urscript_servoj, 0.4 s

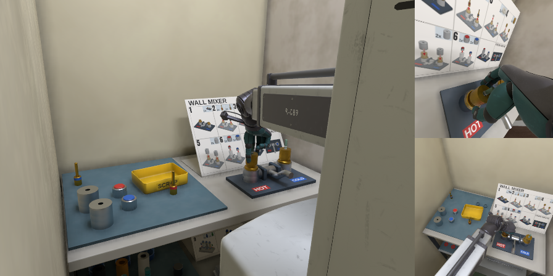R joints 11 84 36 -25 -56 47, 639 -165 102, 0 2 -100, 66 -75 -1, 53, tips 15 14 122, 24 81 123, 6 81 122, -8 31 78, -18 31 69. Torso joints 699. Base. Camera -147 353 433, 88 -39 -28, -40 -92 2
servoj([0.1877, 1.4630, 0.036, -0.4411, -0.9799, 0.8235])
rq_move(111)
set_thumb([0.015, 0.014, 0.122])
set_index([0.024, 0.081, 0.123])
set_middle([0.006, 0.081, 0.122])
set_ring([-0.008, 0.031, 0.078])
set_little([-0.018, 0.031, 0.069])
set_torso([0.699])
set_base([0.000, 0.000, 0.0000])

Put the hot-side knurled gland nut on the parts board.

servoj([0.0938, 1.4762, 0.120, -0.6414, -1.5417, 1.6911])
rq_move(116)
set_thumb([0.015, 0.016, 0.122])
set_index([0.024, 0.077, 0.123])
set_middle([0.006, 0.079, 0.122])
set_ring([-0.009, 0.031, 0.078])
set_little([-0.018, 0.032, 0.070])
